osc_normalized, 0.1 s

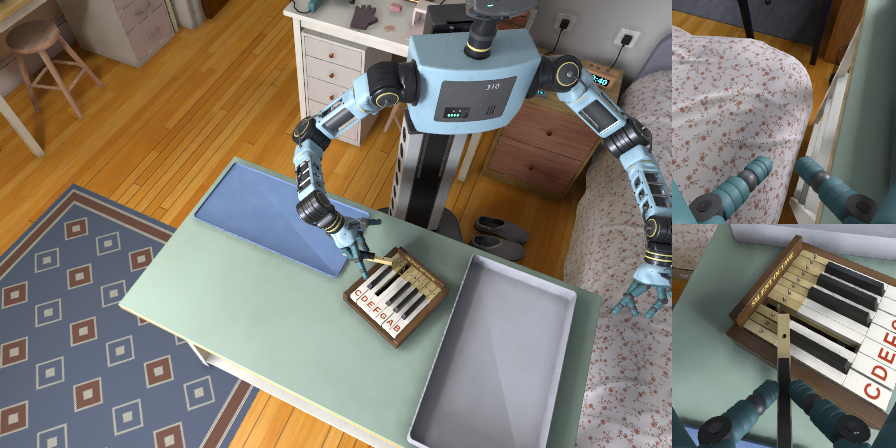R 409 -306 116, 22 65 -72, 94 -33 -1, 112, tips 19 -88 118, 19 88 118, -19 10 132, -19 -10 132. L 663 367 125, 70 -15 -70, -20 -98 0, 112, tips 19 88 119, 19 -88 119, -19 -17 132, -19 17 131. Base. Camera 1061 -457 1254, -55 5 -83, 9 100 0

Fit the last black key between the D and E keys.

[0.025, 0.031, -0.001, 0.000, -0.008, 0.116, -1.00, 0.000, 0.000, 0.000, 0.000, 0.000, 0.000, 0.000, 0.000, 0.000, 0.000, 0.000, 0.000, 0.000, 0.000, 0.000, 0.000, 0.000, 0.000, -1.00, 0.000, 0.000, 0.000, 0.000, 0.000, 0.000, 0.000, 0.000, 0.000, 0.000, 0.000, 0.000, 0.000, 0.000, 0.000]
